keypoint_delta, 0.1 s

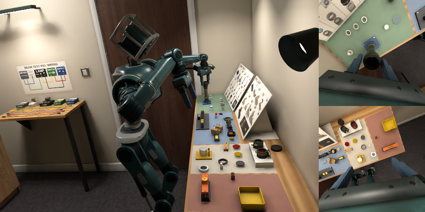R 93 360 1022, 27 96 -9, -31 0 -95, 110. L 301 550 1944, 0 100 0, -84 0 -54, 54. Base. Camera 723, -5 34 94, 99 14 0

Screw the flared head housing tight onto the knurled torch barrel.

L500500500511500508488500492 B500500500
